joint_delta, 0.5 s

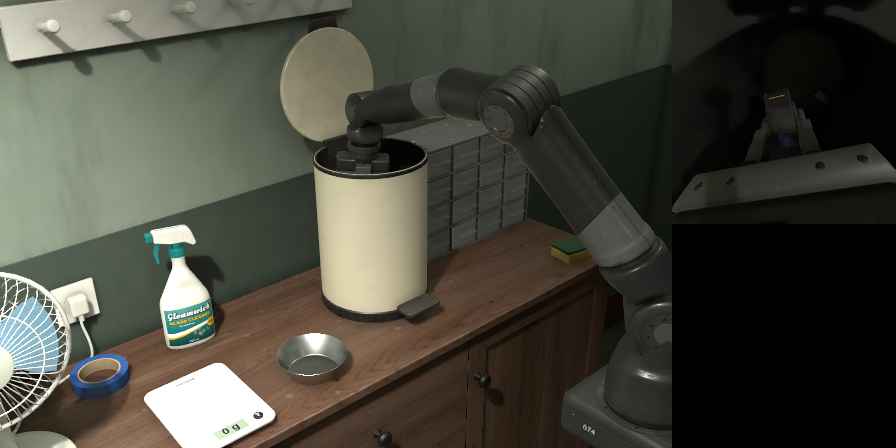R joints 55 33 -36 81 23 68 -146, 179 -636 231, 5 -9 -99, -79 61 -9, 32. Camera 1051 482 842, -53 -74 -42, -80 60 -5

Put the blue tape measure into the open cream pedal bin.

R530575531524537500470516
